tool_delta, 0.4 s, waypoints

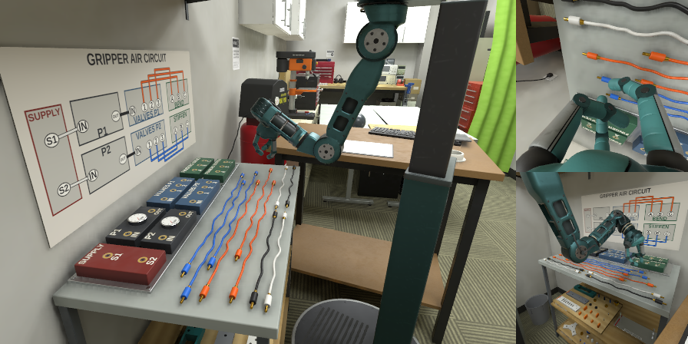R 37 380 1203, -7 94 34, -54 25 -80, 30, tips 0 29 106, 18 10 152, -18 10 152. Base. Camera 1350, 0 36 93, 100 0 0

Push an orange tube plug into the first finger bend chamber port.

R497483532534507459499t500500500i500500500m500500500 B500500500
